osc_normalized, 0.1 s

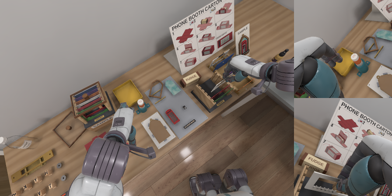R 638 13 201, 11 5 -99, 96 23 12, 0, tips 22 48 153, 25 65 155, 9 56 78. L 469 476 240, 0 0 -100, -100 0 0, 119, tips 21 14 152, 30 -130 154, 6 -130 154. Base. Camera 346 375 790, 39 4 -92, -13 -99 -10

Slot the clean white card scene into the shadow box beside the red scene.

[-0.007, 0.017, -0.028, 0.000, 0.000, 0.000, 1.00, 0.000, 0.000, 0.000, 0.000, 0.000, 0.000, 0.000, 0.000, 0.000, 0.000, 0.000, 0.000, 0.000, 0.000, 0.000, -1.00, 0.000, 0.000, 0.000, 0.000, 0.000, 0.000, 0.000, 0.000, 0.000, 0.000, 0.000, 0.000]
